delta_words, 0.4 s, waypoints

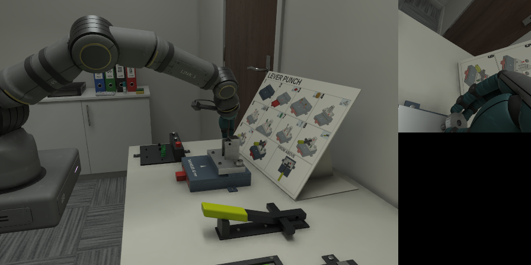R 80 299 845, 0 100 0, 32 0 95, 15, tips 13 23 104, 21 50 105, 6 52 105. Base. Camera 385, 0 31 95, 100 1 0

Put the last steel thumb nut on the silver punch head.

R left 1 down 3 tipaway 0 close 15t501513496i499493498m500493497 B500500500
